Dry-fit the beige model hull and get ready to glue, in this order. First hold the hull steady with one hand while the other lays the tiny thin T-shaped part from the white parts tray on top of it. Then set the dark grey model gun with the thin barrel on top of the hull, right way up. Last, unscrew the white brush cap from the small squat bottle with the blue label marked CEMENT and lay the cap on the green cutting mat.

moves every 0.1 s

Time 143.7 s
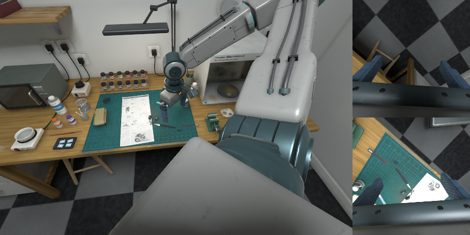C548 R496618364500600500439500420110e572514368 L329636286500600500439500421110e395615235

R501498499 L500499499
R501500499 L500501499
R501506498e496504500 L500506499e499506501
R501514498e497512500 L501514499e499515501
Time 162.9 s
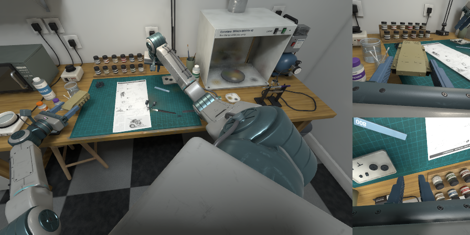C548 R469620450484588545401486493021e531609364 L375623381531507595595500469067e414609257

R559525515506495493500
R558526512506495493495
R555526510506495493500
R547522507505496494500
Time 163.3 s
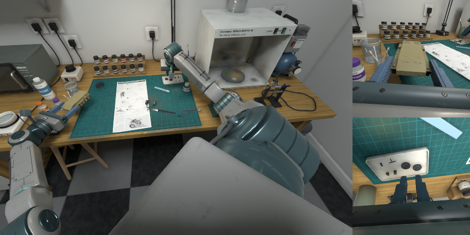C548 R489631455489586550401496486016e552608363 L375623381531507595595500469067e414609257

R535516505503497495500
R521509502502499497500
R510503500
R503499499500500499497
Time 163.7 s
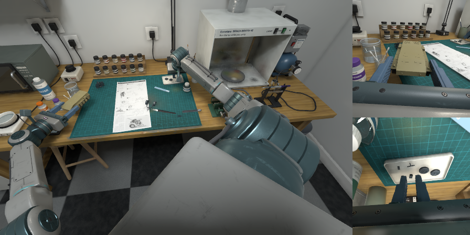C548 R497634456491585552401499484016e561606362 L375623381531507595595500469067e414609257

R501498499500500499497
hold
hold
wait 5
R499497498
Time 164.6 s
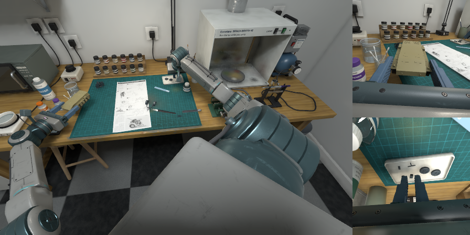C548 R497634456492585552401500484013e561606362 L375623381531507595595500469067e414609257

hold
hold
hold
R501499499499497500500
R501501498498495500500
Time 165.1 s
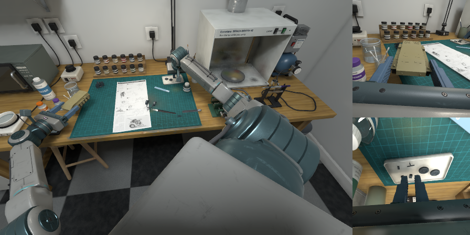C548 R496634456491585552401500483013e561606362 L375623381531507595595500469067e414609257

R501504497497492500500
R501507497496490499500
R501510497496490499500
R500510497497492499500
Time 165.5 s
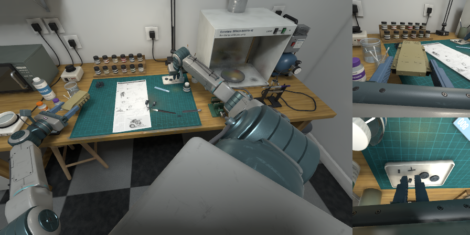C548 R497637456487587547404500472013e562605362 L375623381531507595595500469067e414609257

R500509498
R500507498
hold
R500501499
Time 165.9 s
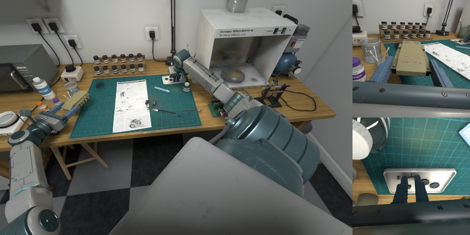C548 R497641455485588545405500469013e562606361 L375623381531507595595500469067e414609257

hold
R500498499500500500488
hold
hold
hold
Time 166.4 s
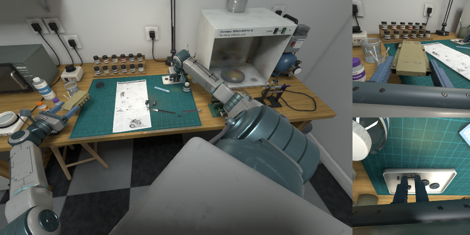C548 R497641455485588545405500469013e562606361 L375623381531507595595500469067e414609257

hold
hold
R501496499
R501492499
